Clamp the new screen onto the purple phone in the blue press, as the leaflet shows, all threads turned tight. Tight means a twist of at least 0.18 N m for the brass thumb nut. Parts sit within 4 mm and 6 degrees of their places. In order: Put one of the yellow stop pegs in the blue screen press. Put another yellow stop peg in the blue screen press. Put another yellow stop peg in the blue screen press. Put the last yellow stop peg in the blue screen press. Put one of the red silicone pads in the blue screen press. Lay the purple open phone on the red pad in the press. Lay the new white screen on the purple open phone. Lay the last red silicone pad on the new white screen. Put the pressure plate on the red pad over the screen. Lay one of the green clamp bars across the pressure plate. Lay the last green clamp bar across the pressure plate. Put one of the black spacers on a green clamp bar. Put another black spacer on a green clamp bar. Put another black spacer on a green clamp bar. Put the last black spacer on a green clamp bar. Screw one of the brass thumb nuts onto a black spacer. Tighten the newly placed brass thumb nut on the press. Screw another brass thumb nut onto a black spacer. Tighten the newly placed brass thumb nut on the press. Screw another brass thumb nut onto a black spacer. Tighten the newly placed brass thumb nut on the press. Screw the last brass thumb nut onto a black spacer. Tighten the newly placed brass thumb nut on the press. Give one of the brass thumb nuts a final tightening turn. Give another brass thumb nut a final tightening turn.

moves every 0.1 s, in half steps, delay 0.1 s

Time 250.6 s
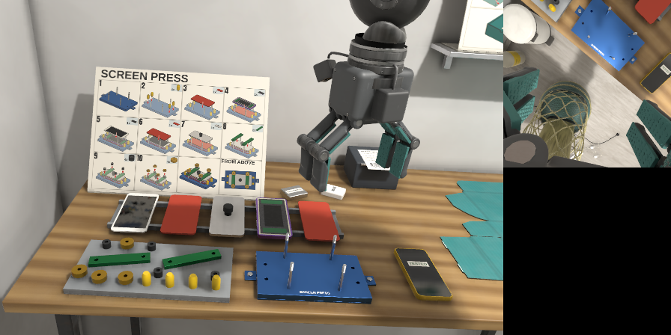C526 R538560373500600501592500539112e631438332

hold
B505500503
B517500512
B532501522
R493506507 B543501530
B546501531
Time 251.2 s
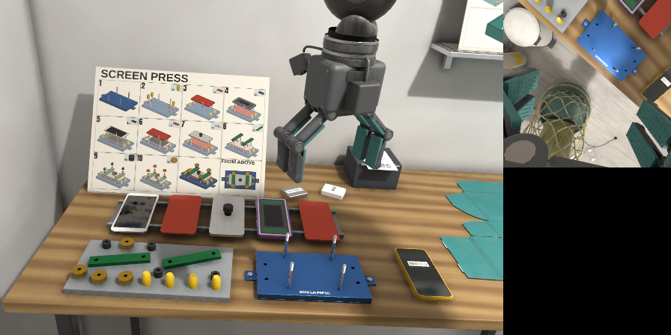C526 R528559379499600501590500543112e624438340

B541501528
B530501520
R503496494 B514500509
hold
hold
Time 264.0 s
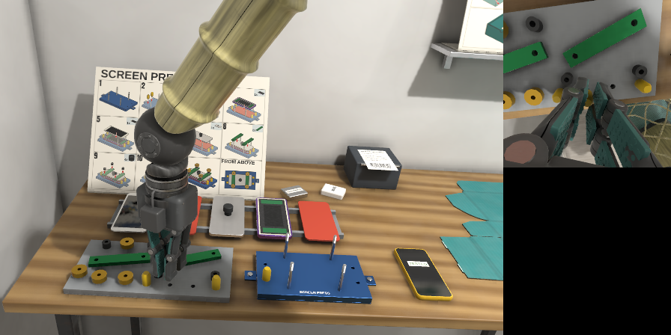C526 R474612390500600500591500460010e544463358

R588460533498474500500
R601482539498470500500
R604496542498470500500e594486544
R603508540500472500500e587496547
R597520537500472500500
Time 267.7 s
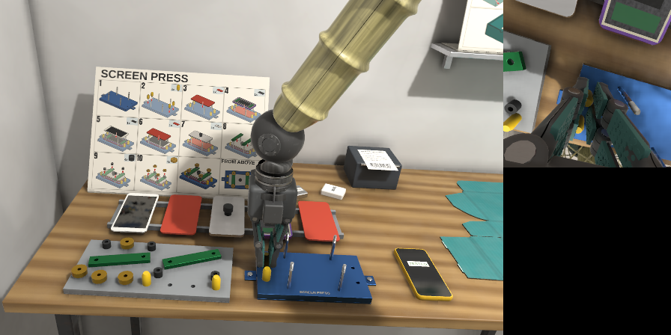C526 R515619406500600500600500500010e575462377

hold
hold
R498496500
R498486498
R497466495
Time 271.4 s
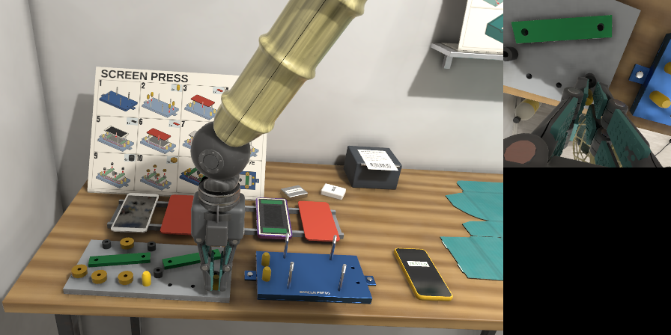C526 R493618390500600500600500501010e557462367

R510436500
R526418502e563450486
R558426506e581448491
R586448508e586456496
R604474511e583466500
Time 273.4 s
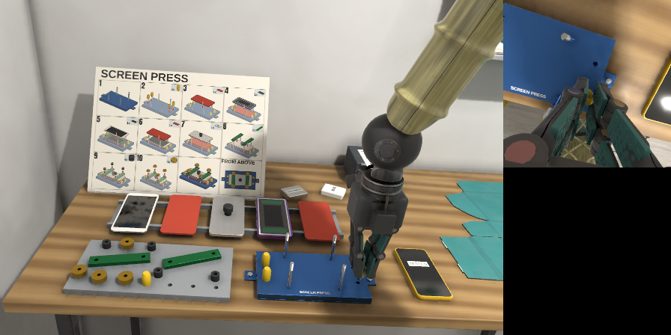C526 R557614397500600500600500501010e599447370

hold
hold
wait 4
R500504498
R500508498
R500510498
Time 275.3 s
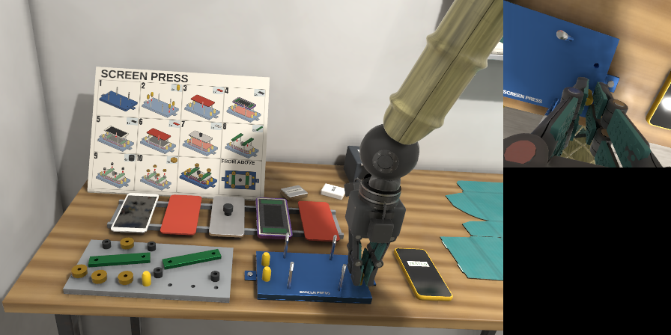C526 R557618396500600500600500501010e596450372

hold
R500500500500500500512
hold
hold
hold
R498494498
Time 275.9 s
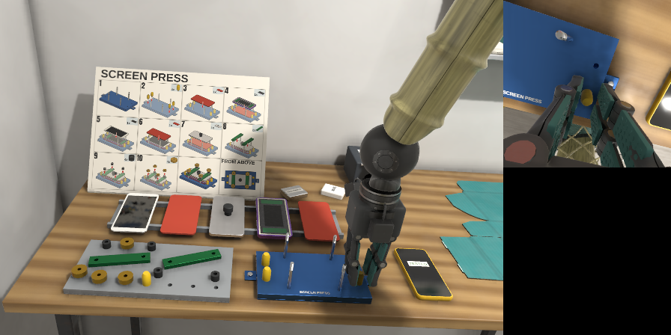C526 R557618397500600500600500501022e596450372

R498482498
R498462500
R496432499
R480418499
R446430495500496500500e525476474
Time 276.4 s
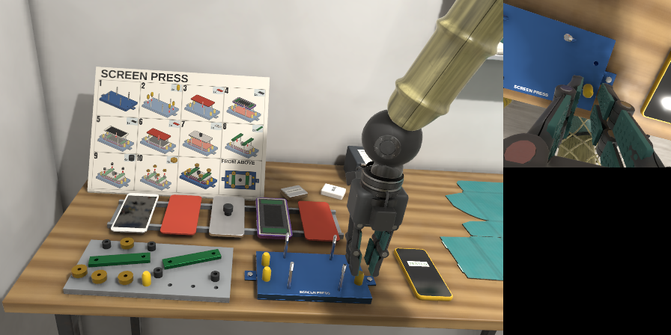C526 R557610396500600501600500501022e602445368

R416458494498494498500
R397484495498492498500
R393496494500492500500
R394500490500492502500e438520510
R394500490500492502500e441524512
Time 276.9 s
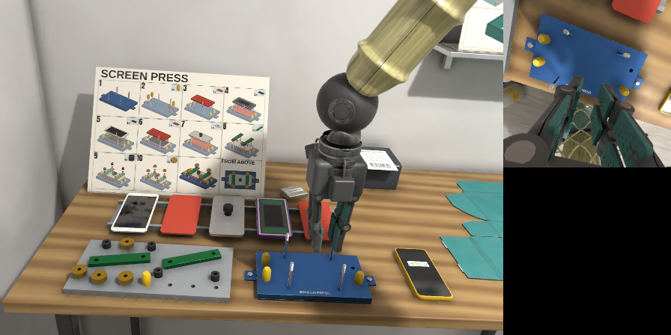C526 R536600395501600500600499507022e596443364

R394502492500490502500
R392502494500490502500
R392500492500490500500
R394500492500492500500e438530508
R394500492500492502500
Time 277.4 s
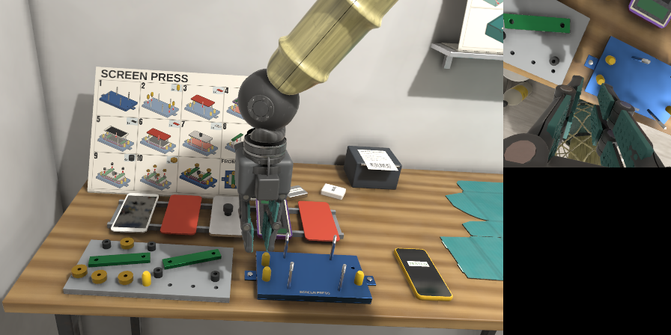C526 R507600393501600500599499515022e578450366

R394502492500492502500
R394502492500490502500
R394504492500490502500
R402514494500492502500e439544504
R416526494502494500500e442546504
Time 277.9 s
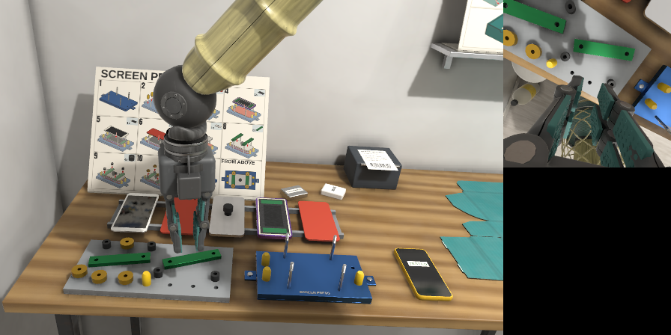C526 R478600391501600500597500523022e560459367

R440538496502496500500e450544506
R464540498e463534506
R484534499500498502500e477524504
R494524499e488514502
R500514498
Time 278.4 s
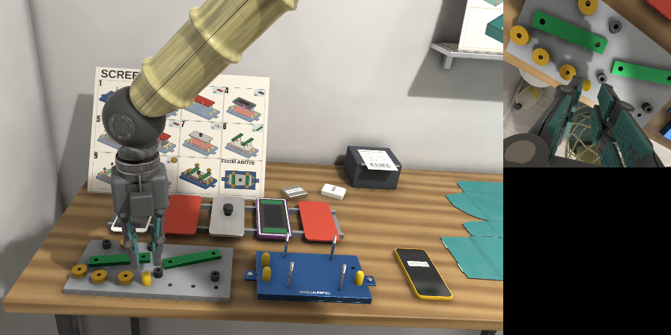C526 R463609390501600500596499527022e548469368

R500506500
hold
hold
hold
R500512500
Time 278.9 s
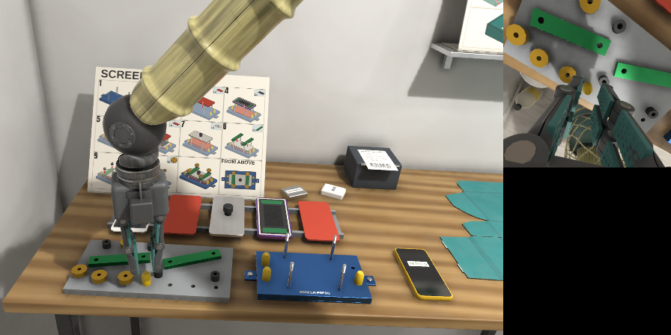C526 R463611390500600500596500527022e547471368

R500524500
R500532500
R500530500
R500522498
R500512500
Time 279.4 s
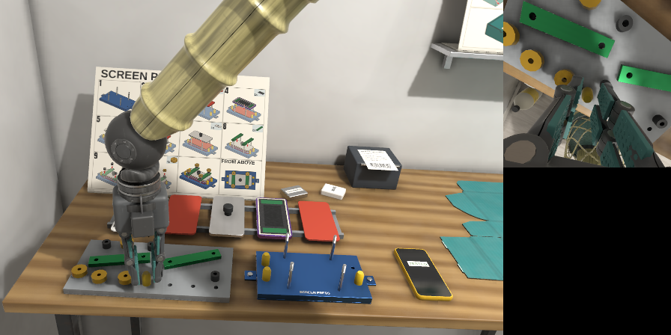C526 R463617390500600500596500527022e545474369

R502506500
hold
hold
R498498500500500500485
hold
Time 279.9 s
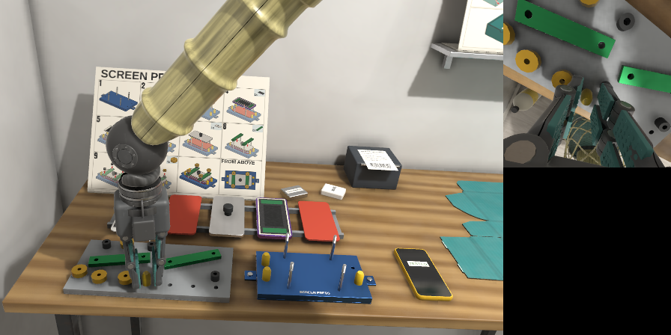C526 R464619390500600500596500527022e544475370

hold
hold
hold
hold
R502486500
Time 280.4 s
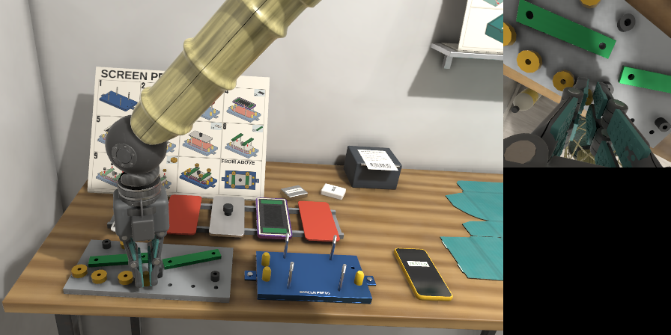C526 R463618390500600500596500527010e544475370

R504466501
R512440502e533462495
R528424503500502500500e549450496
R557432510500504500500e565444497
R583456514500506500500e571450502
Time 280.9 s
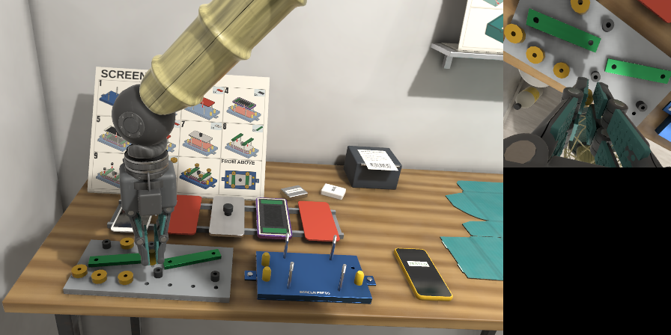C526 R468605391500600500597500526010e551467368

R598478519498508500500e572458506
R602492519498510498500e568466507
R605500518500510498500e566470505
R605500518500508498500
R603498517500508500500
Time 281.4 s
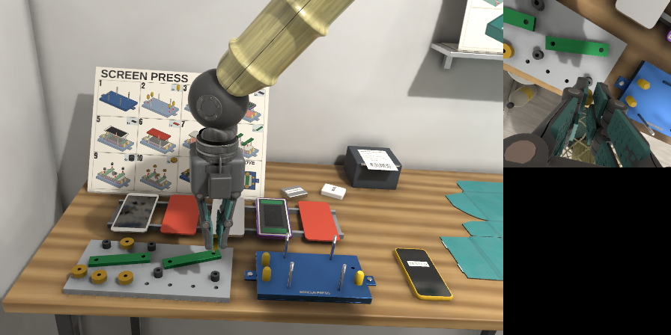C526 R495601396500600500598500518010e570456369

R605498518500508500500
R606500518500508498500e566478503
R605500518500508498500e566480503
R605500518500510498500e567482501
R603498517500510498500
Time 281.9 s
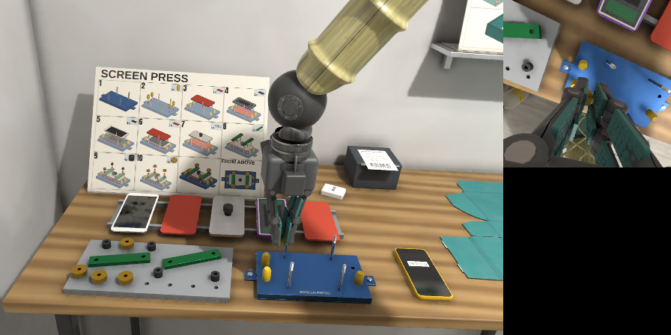C526 R523601400499600500599501511010e588449370

R603500517500508498500
R601504517500508500500
R597516516500508498500e556498505
R584528516500508498500e539506511
R561542510
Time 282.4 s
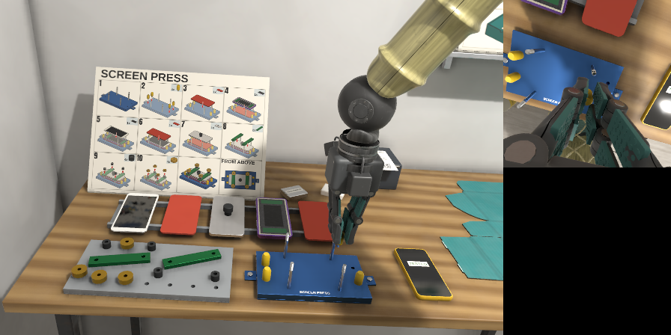C526 R550603405499600500600501503010e606446370

R535548506
R516540503
R506528501
R502516498
R500508500
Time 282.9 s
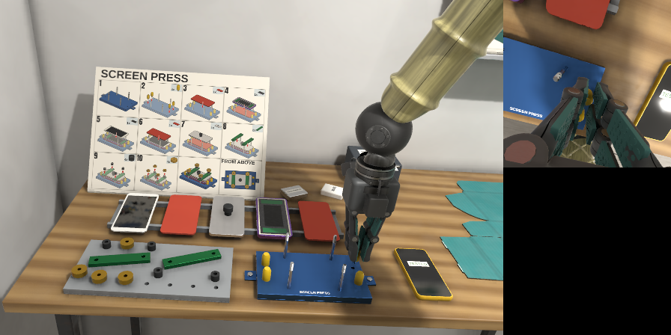C526 R558614406500600500600500501010e605450374

R498502500500502500500
hold
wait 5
R500500500
R500504500
R500508500
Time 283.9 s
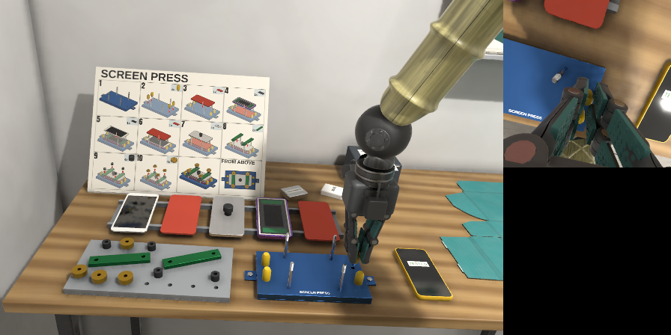C526 R557614406500600500600500500010e604451375

R500510500
R500510498
R500512498
R500512500
R500510500
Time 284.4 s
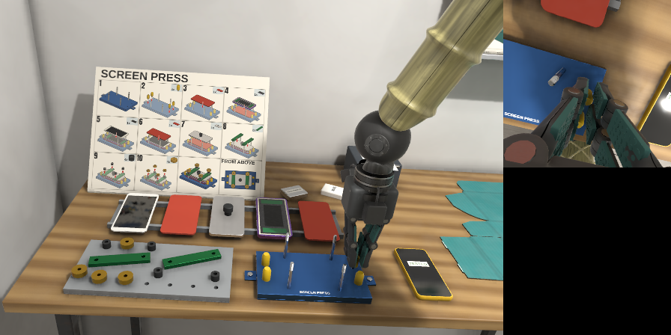C526 R557617406500600500600500501010e602452376

R500506500
hold
hold
R500502500500500500512
hold
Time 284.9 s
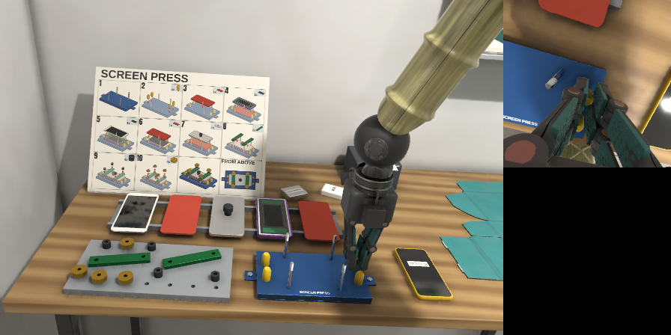C526 R557618407500600500600500501010e601453377

hold
R498500498
R498492498
R498476500
R500450502e540474480
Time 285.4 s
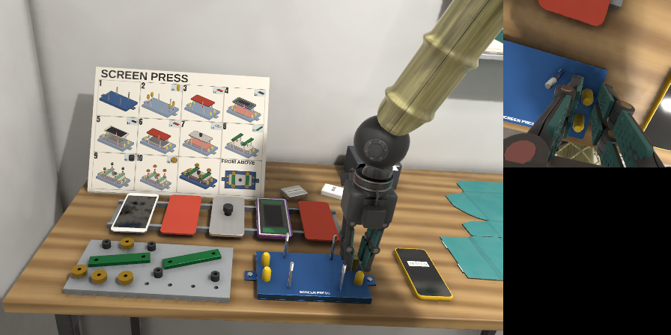C526 R557618406500600500600500501022e601453377

R500420502e563462466
R494420523e561474474
R481448562e542504505
R470478594500500500540e519530534
R465496610498498500540e504544547
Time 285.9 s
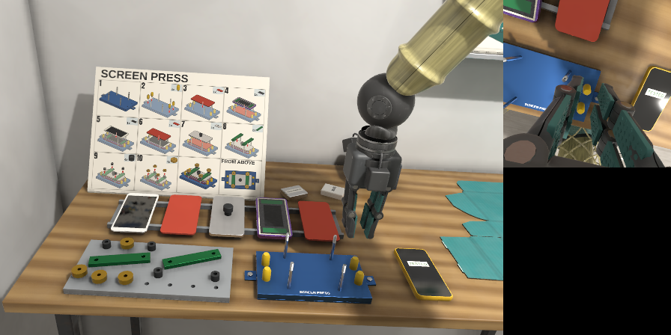C526 R556602412500600501600500501022e614447372

R468506606500498500540e493552552
R471514603502500500540e485554552
R473528589502500500521e480554549
R478546567
R487552542
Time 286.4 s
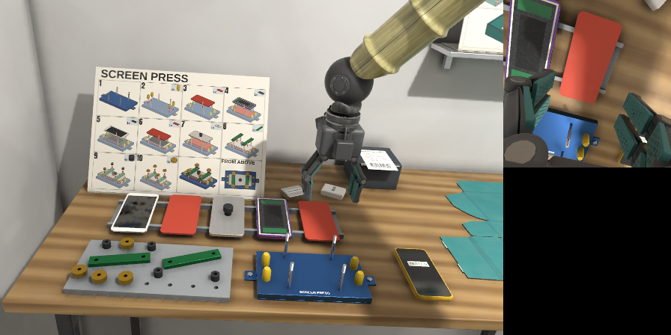C526 R548604440500600500600500501087e612461385

R493544519
R497530504
R498516498
hold
R500502500
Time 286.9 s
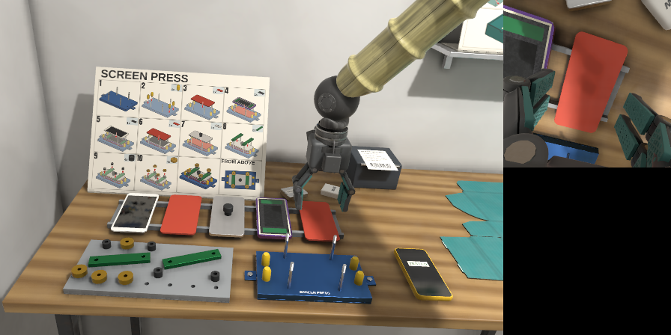C526 R546614446500600500600500501086e607469391

hold
hold
hold
R500514498
R500528498
R500536498
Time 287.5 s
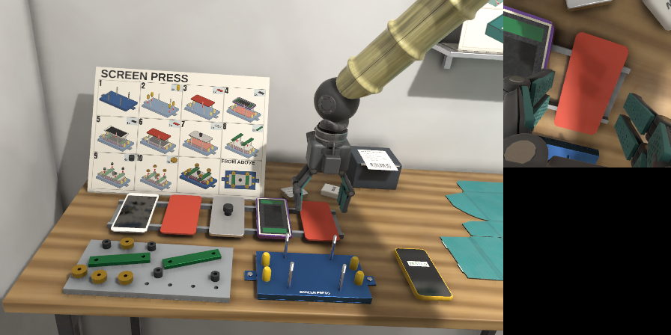C526 R546615446500600501600500501086e607469392

R500534498500502500500e494520513
R500524498
R500512500
R500504500
hold
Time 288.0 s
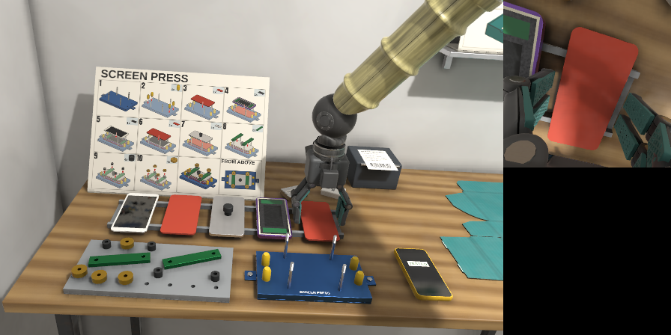C526 R546623446500600500600500501086e605474394

R500500498500500500479
hold
hold
hold
hold
hold
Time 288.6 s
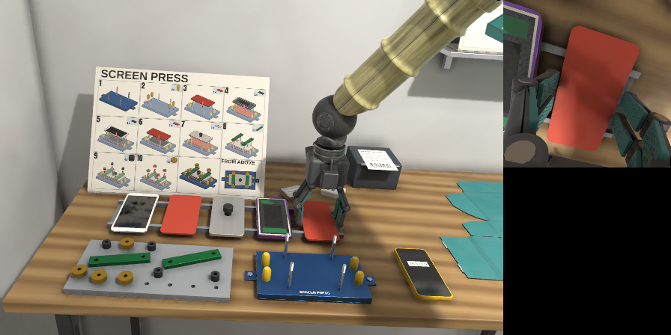C526 R546623446500600500600500501073e605474394

hold
hold
R498484500
R499464496500496500490
R496436485500480500500
R493418468500460500500
